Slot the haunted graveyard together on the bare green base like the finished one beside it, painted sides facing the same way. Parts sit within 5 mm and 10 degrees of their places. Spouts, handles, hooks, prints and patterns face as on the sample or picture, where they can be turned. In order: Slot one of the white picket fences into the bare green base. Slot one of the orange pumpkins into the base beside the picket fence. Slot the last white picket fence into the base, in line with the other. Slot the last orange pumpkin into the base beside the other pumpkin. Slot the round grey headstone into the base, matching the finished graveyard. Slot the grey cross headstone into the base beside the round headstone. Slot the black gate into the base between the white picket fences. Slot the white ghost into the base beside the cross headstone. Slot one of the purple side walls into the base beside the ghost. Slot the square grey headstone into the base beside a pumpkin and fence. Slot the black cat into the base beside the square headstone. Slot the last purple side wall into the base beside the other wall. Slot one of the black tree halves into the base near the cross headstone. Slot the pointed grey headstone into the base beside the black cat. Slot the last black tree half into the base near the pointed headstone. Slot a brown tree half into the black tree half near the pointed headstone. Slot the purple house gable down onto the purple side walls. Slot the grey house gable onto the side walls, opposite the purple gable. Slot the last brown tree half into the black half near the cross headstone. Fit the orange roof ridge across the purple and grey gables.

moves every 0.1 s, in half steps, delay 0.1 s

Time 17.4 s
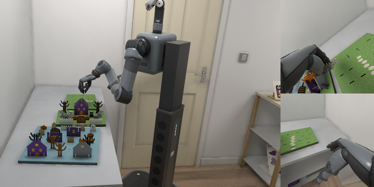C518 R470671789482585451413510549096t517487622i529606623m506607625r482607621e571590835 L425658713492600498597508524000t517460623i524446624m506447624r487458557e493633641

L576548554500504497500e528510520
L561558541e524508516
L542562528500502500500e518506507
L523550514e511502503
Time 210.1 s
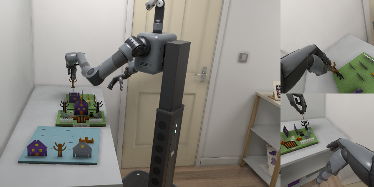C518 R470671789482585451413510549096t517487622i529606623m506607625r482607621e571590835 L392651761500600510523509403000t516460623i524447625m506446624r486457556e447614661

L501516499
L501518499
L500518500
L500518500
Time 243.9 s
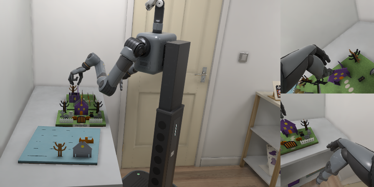C518 R470671789482585451413510549096t517487622i529606623m506607625r482607621e571590835 L402652736494600499598506521021t516472624i525434625m506435625r487460567e467630663

L500510500
L500510500
L500512500
L500512500t501500500
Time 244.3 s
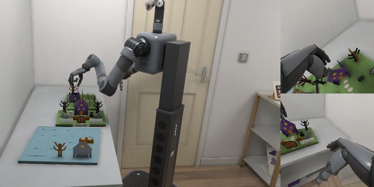C518 R470671789482585451413510549096t517487622i529606623m506607625r482607621e571590835 L402654736494600500598506521021t516472623i525434625m506435625r487460567e467630663

L500514500
L500514500
L500518500
L500522500
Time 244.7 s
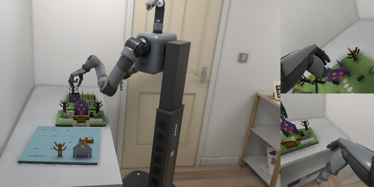C518 R470671789482585451413510549096t517487622i529606623m506607625r482607621e571590835 L402655736494600500598506521020t516471623i525434625m506435625r487460567e468631663

L500526500t502502501
L499524499t502503501
L500522500
L500518500t503503502
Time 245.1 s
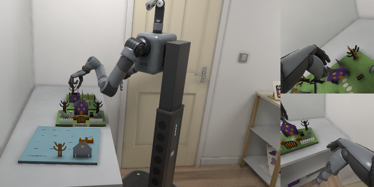C518 R470671788482585451413510549096t517487622i529606623m506607625r482607621e571590835 L402658736494600500598505521020t516471623i525434625m506435625r487460567e469631662

L499514501
Lt502504502
Lt502505501
hold
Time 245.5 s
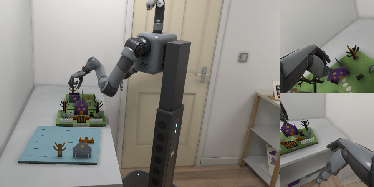C518 R470671789482585451413510549096t517487622i529606623m506607625r482607621e571590835 L402659736494600500598506521019t517470624i525434625m506435625r487460567e469631662

L500510500
L500496500t501505501
L500478497t501506501e490496499
L499454487t500504500e487492493
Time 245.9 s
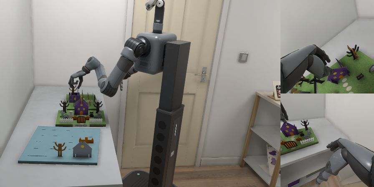C518 R470671789482585451413510549096t517487622i529606623m506607625r482607621e571590835 L402658736495600500598505521023t518474624i525434625m506435625r487460567e469631662

L501440470500498500500t499499499e491492486
L504448439500492500500t498497499
L503462409500484500500
L501476397500480500500t499498500
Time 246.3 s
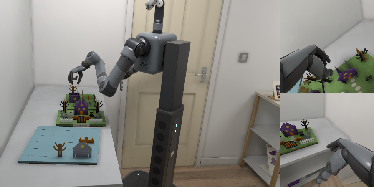C518 R470671789482585451414510549096t517487622i529606623m506607625r482607621e571590835 L403647727494600500597506525023t517474624i525434625m506435625r487460567e468630658

L501486394499478499500
L501494394499476499500e534496443
L501496394500476500500e535492445
L504500394499476499500e540494449
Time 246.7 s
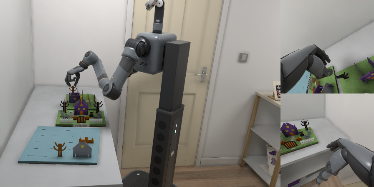C518 R470671789482585451413510549096t517487622i529606623m506607625r482607621e571590835 L403644703495600499591505541021t517472624i525434625m506435625r487460567e475630646

L504500394499476499500e542494455
L503500393497474500500e542492458
L504500394499474501500e544490459
L506502395500476500500e547490462
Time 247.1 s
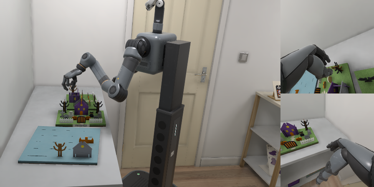C518 R470671789482585451413510549096t517487622i529606623m506607625r482607621e571590835 L404644680496600498582505557021t517472624i525434625m506435625r487460567e485628636

L510502397499476499500e547490467
L514502395499476499500
L517502395499476499500
L520502395500476500500
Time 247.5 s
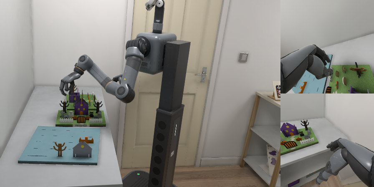C518 R470671789482585451413510549096t517487622i529606623m506607625r482607621e571590835 L407644657497600497570504571021t517472624i525434625m506435625r487460567e496626628

L521502397500476500500
L525502398499476499500e547486482
L528504398497476500500e547484482
L532504400497476500500e547486487
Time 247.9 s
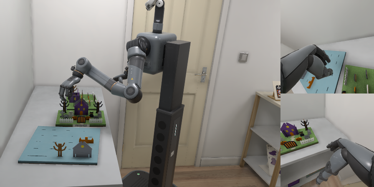C518 R470671789482585451413510549096t517487622i529606623m506607625r482607621e571590835 L412645634498600497556503583021t517472624i525434625m506435625r487460567e507624625

L535504400500476500500e544490493
L539504401500476500500e542490497
L541504402499476499500e540490497
L542504404499476499500e537488497
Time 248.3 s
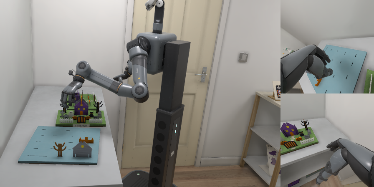C518 R470671789482585451413510549096t517487622i529606623m506607625r482607621e571590835 L420646612499600497541503591021t517472624i525434625m506435625r487460567e517621623

L547504405500476500500e535490499
L549504405500476500500e534490500
L549504408500476500500e528490500
L548504407499476499500e523490500
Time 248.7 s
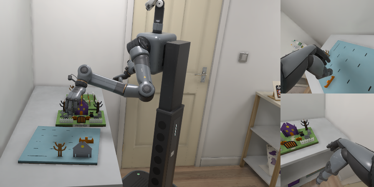C518 R470671789482585451413510549096t517487622i529606623m506607625r482607621e571590835 L431647592500600497523503597021t517472624i525434625m506435625r487460567e525619623

L549506405499476499500e518490499
L549510408500476500500e516490496
L549514408500476500500e511492494
L549520408499478499500e507494496
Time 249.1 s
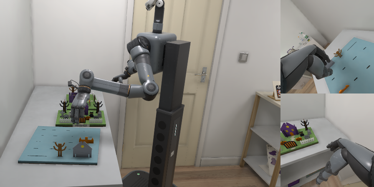C518 R470671789482585451413511549096t517487622i529606623m506607625r482607621e571590835 L442648571501600498505502600021t517472624i525434625m506435625r487460567e529617622

L547528414500480500500e504494496
L537540432499486501500
L525548452
L514544475499498499500
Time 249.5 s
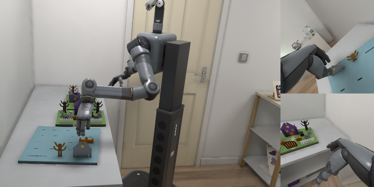C518 R470671789482585451413510549096t517487622i529606623m506607625r482607621e571590835 L451656555501600498493502600021t517472624i525434625m506435625r487460567e530616621

L504530490
L499514499
hold
hold
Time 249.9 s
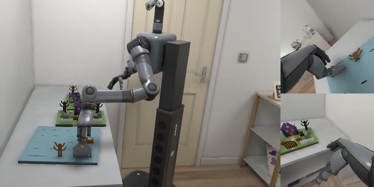C518 R470671789482585451413510549096t517487622i529606623m506607625r482607621e571590835 L452661552502600498492503600021t517472624i525434625m506435625r487460567e529617622

hold
L501512501t500494500i499506500m500505500
L501524501499502501500
L501528501t500494500i499506500m500505500
L501526501t500495500i499506500m500505500
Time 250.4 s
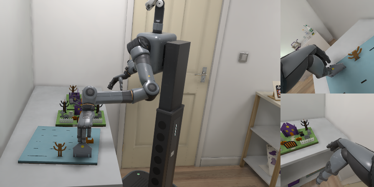C518 R470671789482585451413510549096t517487622i529606623m506607625r482607621e571590835 L452664552501600497493503600013t517468624i525438625m506438625r487460567e530617623

L501522501t500495500i499506500m500505500
L500514500t500495500i499506500m500505500
Lt500495500i499505500m500506500
Lt500498499i500502499m500501499
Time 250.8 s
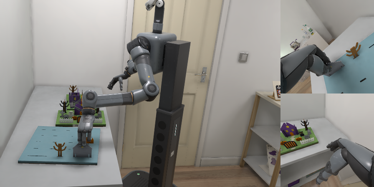C518 R470671789482585451413510549096t517487622i529606623m506607625r482607621e571590835 L453668553501600497493503600002t517463624i524445625m506444625r487460567e529619624

Lt501488495i499507496m500504497r500500499
Lt503477490i499512494m500509494r500500497
Lt504471486i499516493m500512493
Lt504473487r500500497
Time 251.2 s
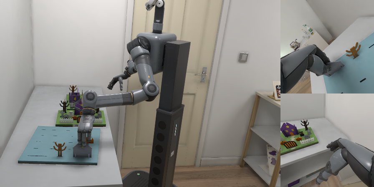C518 R470671789482585451413510549096t517487622i529606623m506607625r482607621e571590835 L453668553501600497493503600000t516460623i524446625m506446624r487460565e529619624

Lr500500497
Lr500500497
L500498500r500500497
L500488500
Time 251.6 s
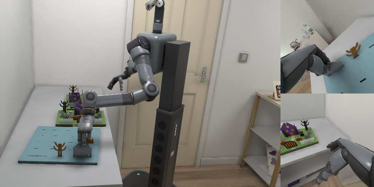C518 R470671789482585451413510549096t517487622i529606623m506607625r482607621e571590835 L453668553501600497493503600000t516460623i524446625m506446623r487460561e529619624

L499474504r500499497
L490454516e504488490
L479440530500504500500
L463440551500514500500r500499499
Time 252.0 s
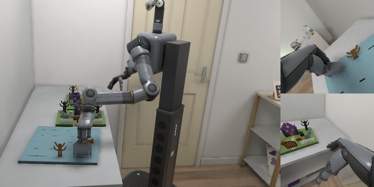C518 R470671789482585451413510549096t517487622i529606623m506607625r482607621e571590835 L452663554501600497493503600000t516460623i524446625m506446623r487459558e530618623

L448450569500524500500
L441460579500534500500e496496493
L438470582500538500500e496494490
L436476584500538500500e489496492
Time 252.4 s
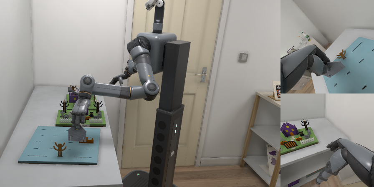C518 R470671789482585451413510549096t517487622i529606623m506607625r482607621e571590835 L441652568500600496510504599000t516460623i524446625m506446623r487458557e530617622

L435478585500538500500e483498492
L435480585500536500500e476500490
L435482588500536500500e470502490
L435482588500534500500e466502489
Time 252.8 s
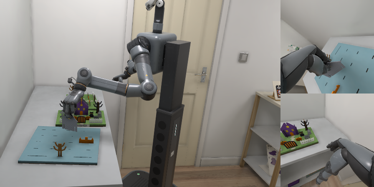C518 R470671789482585451413510549096t517487622i529606623m506607625r482607621e571590835 L427647586499600495537505593000t516460623i524446625m506446623r487458557e526616620

L438480588501534501500e460502489
L439480589501532501500e456502490
L442482592500530500500e452502492
L448484595500530500500
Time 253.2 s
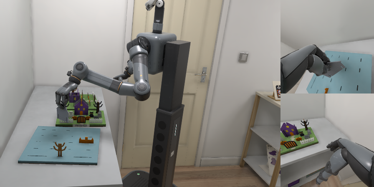C518 R470671789482585451413510549096t517487622i529606623m506607625r482607621e571590835 L413643605498600496560505580000t516460623i524446625m506446623r487458557e517616617

L452484596501530501500
L456484600501528501500
L461486602500526500500t505474488i499517493m500511495r500499499
L466488602500524500500e445500504
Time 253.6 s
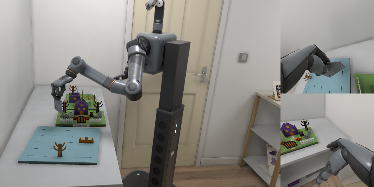C518 R470671789482585451413510549096t517487622i529606623m506607625r482607621e571590835 L402639626497600496576505565000t516460623i524446625m506446623r487458557e506617617

L470488603501524501500
L476490606501522501500
L482490609501520501500
L487492609500520500500
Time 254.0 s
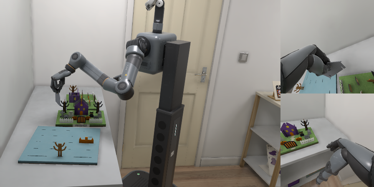C518 R470671789482585451413510549096t517487622i529606623m506607625r482607621e571590835 L395637649496600497586505551000t516460623i524446625m506446624r486457556e493618619

L490492609500520500500
L496494609501518501500e445504530
L500496607501516501500e446504534
L503496607500516500500e446508542
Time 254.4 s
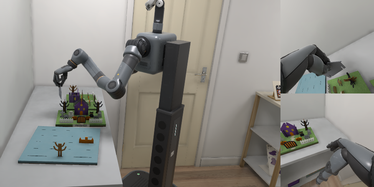C518 R470671789482585451413510549096t517487622i529606623m506607625r482607621e571590835 L393635673495600497592506538000t516460623i524447625m506446624r486457556e481620625

L504496609501514499500e446510551
L506498610503512500500
L506498610501512501500
L506504610500510500500
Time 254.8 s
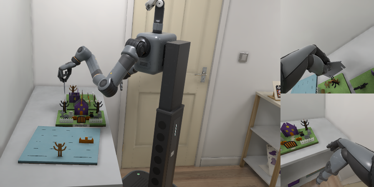C518 R470671789482585451413510549096t517487622i529606623m506607625r482607621e571590835 L393635694494600498596506529000t516460623i524447625m506446624r486457556e469622636

L504510609501508499500
L506520607501508499500
L506530602501506501500e476504564
L504544581501504501500
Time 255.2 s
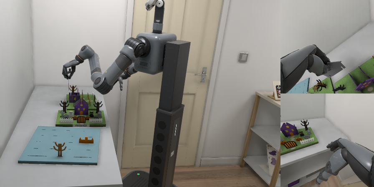C518 R470671789482585451414510549096t517487622i529606623m506607625r482607621e571590835 L394637721495600498597506521000t516460623i524447625m506446624r486457556e460624652

L501554555
L503548528
L501532510
L500518500
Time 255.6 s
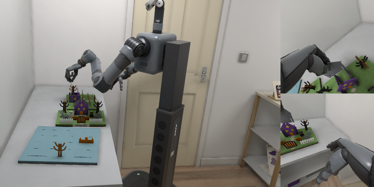C518 R470671789482585451414510549096t517487622i529606623m506607625r482607621e571590835 L395646734494600498598506520000t516460623i524447625m506446624r486457556e459625660

hold
hold
hold
L500502500501498501500
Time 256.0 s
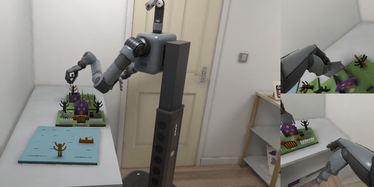C518 R470671789482585451413510549096t517487622i529606623m506607625r482607621e571590835 L395650734494600498598506520000t516460623i524447625m506446624r486457556e460625660

L500506497503492503500t506474488i499517492
L500508497501492501500
L500508497
L500508500
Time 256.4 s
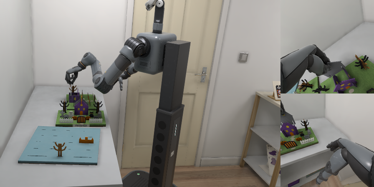C518 R470671789482585451413510549096t517487622i529606623m506607625r482607621e571590835 L395651734493600499597507524000t517460623i524447625m506447624r486457556e460626661

L500510500
L500510500
L500510500
L500512500
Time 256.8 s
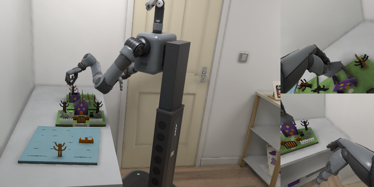C518 R470671789482585451413510549096t517487622i529606623m506607625r482607621e571590835 L395653734493600499597507524000t517460623i524447625m506447624r486457556e461626661

L500514500
L500516500
L499518499
L499518499
